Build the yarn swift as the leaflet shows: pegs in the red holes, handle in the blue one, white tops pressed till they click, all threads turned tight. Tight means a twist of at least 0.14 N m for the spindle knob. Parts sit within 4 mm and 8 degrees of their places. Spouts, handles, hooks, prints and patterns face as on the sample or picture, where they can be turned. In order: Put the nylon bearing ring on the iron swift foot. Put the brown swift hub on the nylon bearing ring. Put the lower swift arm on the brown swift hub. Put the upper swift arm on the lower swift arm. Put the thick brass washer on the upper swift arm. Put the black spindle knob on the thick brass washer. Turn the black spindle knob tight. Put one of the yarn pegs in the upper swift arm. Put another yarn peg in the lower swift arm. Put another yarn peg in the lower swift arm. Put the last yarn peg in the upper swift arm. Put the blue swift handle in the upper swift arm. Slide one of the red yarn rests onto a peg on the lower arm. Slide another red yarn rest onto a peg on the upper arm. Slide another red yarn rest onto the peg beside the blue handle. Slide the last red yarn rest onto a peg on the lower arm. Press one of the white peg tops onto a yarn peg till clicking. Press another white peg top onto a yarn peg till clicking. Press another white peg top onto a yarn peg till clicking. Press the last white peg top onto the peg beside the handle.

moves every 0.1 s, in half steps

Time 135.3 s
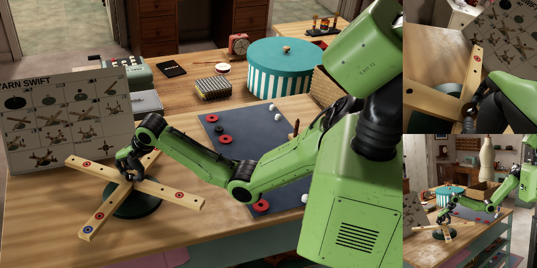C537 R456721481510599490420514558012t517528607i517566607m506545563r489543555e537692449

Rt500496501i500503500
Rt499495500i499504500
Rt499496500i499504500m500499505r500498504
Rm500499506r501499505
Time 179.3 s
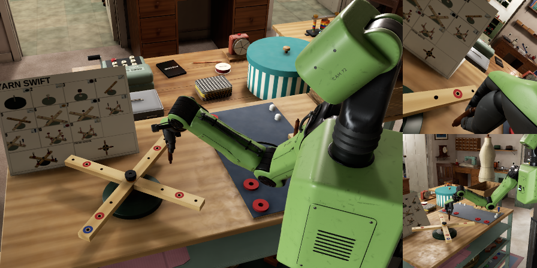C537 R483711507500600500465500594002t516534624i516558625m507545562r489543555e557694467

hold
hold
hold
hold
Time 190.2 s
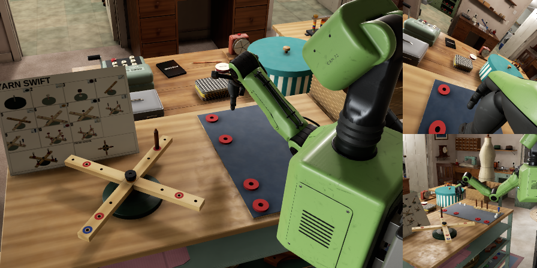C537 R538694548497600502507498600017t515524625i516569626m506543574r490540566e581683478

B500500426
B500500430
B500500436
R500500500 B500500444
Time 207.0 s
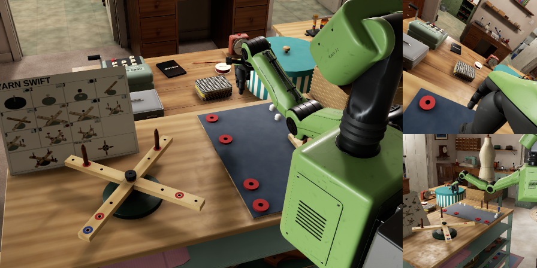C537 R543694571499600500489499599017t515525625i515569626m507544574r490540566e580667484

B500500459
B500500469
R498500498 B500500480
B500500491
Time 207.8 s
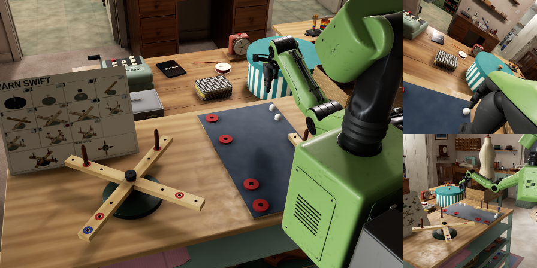C537 R563694574498600501499499600017t515525625i515569626m507544574r490540566e591667483

hold
R519508479496510499500
R541516455494520501500
R557524440494526501500
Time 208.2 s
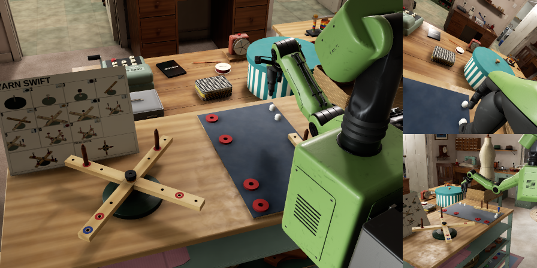C537 R567696569498600498506502600017t515525625i515569626m507544574r490540566e594672481

R565526429494528499500
R568528421496530499500
R566528421500530498500
R565528419502528498500
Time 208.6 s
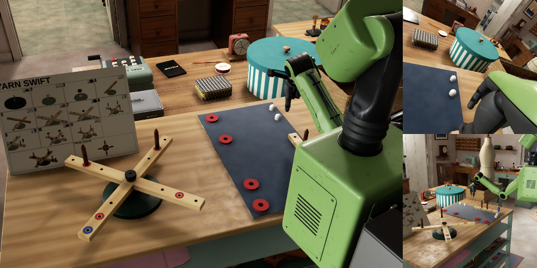C537 R582701553498600498528503596017t515525625i515569626m507544574r490540566e608685472

R562528420503526496500
R557524432501522496500
R544520446501518496500
R523512469500510498500
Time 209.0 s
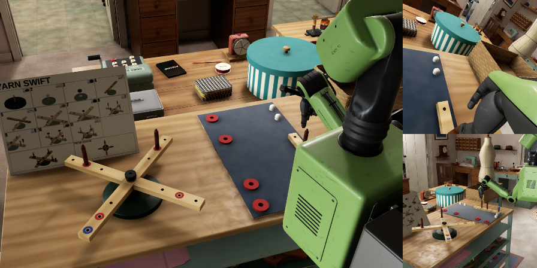C537 R593706539499600500542500591017t515525625i515569626m507544574r490540566e623691462

R508504489
hold
hold
hold
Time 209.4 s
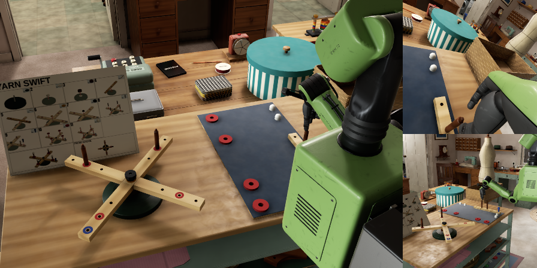C537 R595707536500600500545500589017t515525625i515569626m507544574r490540566e624692461

hold
hold
R500500500
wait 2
R500520500500498500500
R500538498500496500500
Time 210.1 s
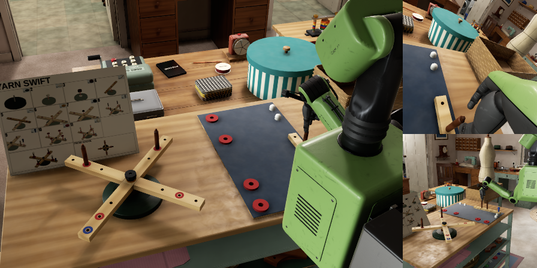C537 R595710536500600500544500590017t515525625i515569626m507544574r490540566e624692460

R500546498500494500500
R500544500500494500500t500505500i500494500
R500536500500494500500t500506500i500493500
R500526500t500503499i500496499
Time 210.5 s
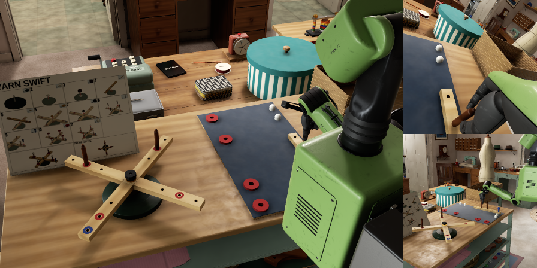C537 R595719536500600500540500592010t515529625i515564626m507544574r490540566e625695456

R500512500502498500500t500507499i501493498m499500499r500500499
Rt500502500i500499500m499500500r500500501
Rr500500501
Rt500501501i500498501m500500501
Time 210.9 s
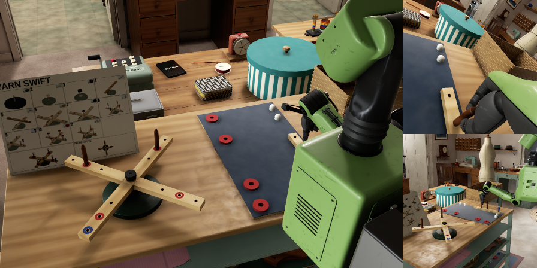C537 R595719536500600500539500592006t515532624i515562626m506544574r490540566e626695455

Rt500504500i501495500
Rt500505500i501493500
Rt500502499i500497499
Rt501507498i501492497m500500499r500500499
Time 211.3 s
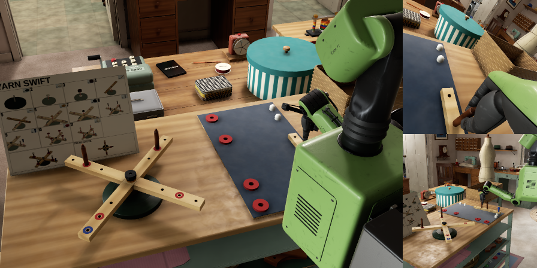C537 R595719536500600500539500592003t515533625i516558626m506544574r490540566e626695455

Rt501513496i502488495m500500497r500500497
Rt502516495i503486495
Ri502487495m500500497r500500497
Ri502486495m500500497r500500497
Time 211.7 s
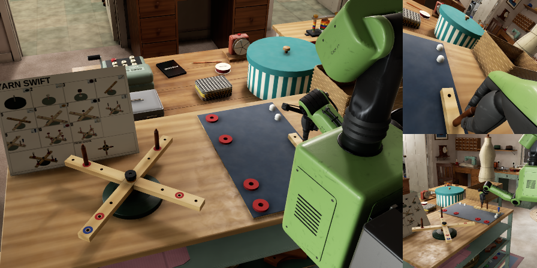C537 R595719536500600500539500592001t515534624i516557625m506544571r490540563e626695455

Rm500500497r500500497
Rm500500497r500500497
R498498500
R498482500500502500500m500500497r500501497
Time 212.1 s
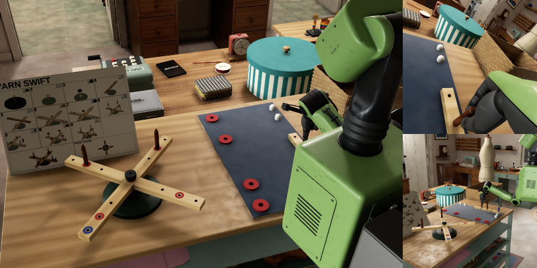C537 R595719536500600500540500592002t515534624i516557626m506544568r490540559e626695455

R500466500500506500500
R500458500500506500500m500500497r500501498
R500462500500506500500
R500476500m500501497r500501499
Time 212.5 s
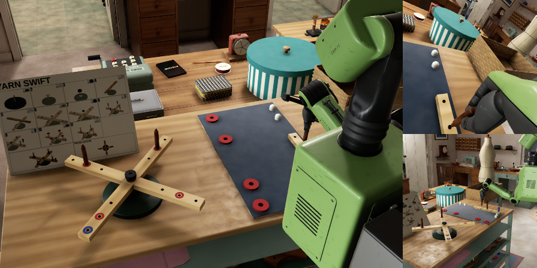C537 R595711536500600500543500590002t515534624i516557626m506544564r490542557e625693459

hold
hold
hold
R500496498
R500484498e500484500
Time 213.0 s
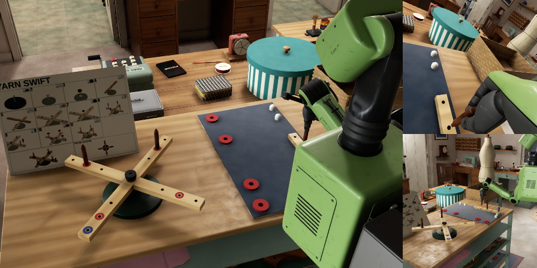C537 R595710536500600500544500590002t515534624i516557626m506545563r490542556e625693459

R500468500e498466500
R500454500e498456502
R500446500e497454506
R500452500e497456504
